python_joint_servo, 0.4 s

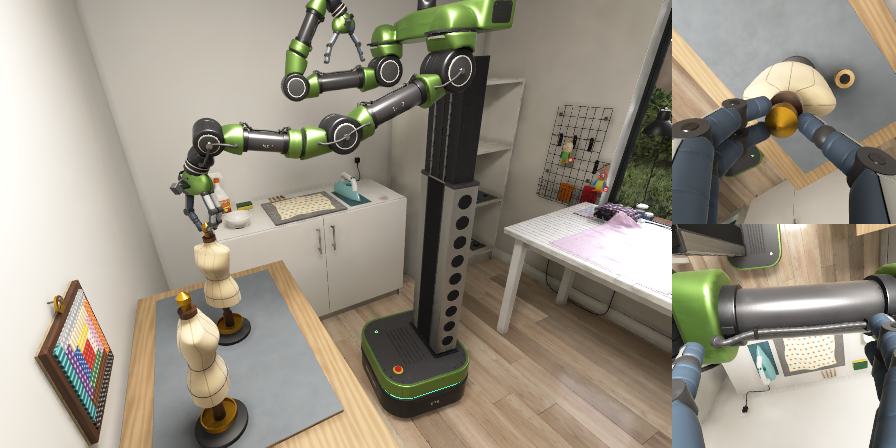R joints 2 79 131 1 110 -1, 253 -230 1625, 0 0 -100, 100 0 0, 126, tips 0 -75 146, 12 74 147, -12 74 147. L joints 5 62 39 17 -72 134, 830 278 1230, -1 19 -98, 80 -59 -12, 20, tips 0 19 146, 12 -18 147, -12 -17 147. Torso joints 828. Base. Camera 707 1148 1599, -24 -87 -43, -96 29 -5
right.servo_j([0.036, 1.375, 2.291, 0.026, 1.921, -0.018])
right.gripper.move(0.126)
right.move_thumb(0.000, -0.075, 0.146)
right.move_index(0.012, 0.074, 0.147)
right.move_middle(-0.012, 0.074, 0.147)
left.servo_j([0.082, 1.087, 0.685, 0.296, -1.253, 2.346])
left.gripper.move(0.020)
left.move_thumb(0.000, 0.019, 0.146)
left.move_index(0.012, -0.018, 0.147)
left.move_middle(-0.012, -0.017, 0.147)
torso.move(0.828)
base.move(0.000, 0.000, 0.000)

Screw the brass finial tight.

left.servo_j([0.083, 1.091, 0.675, 0.396, -1.413, 1.872])
left.gripper.move(0.003)
left.move_thumb(0.000, 0.006, 0.140)
left.move_index(0.012, -0.010, 0.144)
left.move_middle(-0.012, -0.010, 0.144)
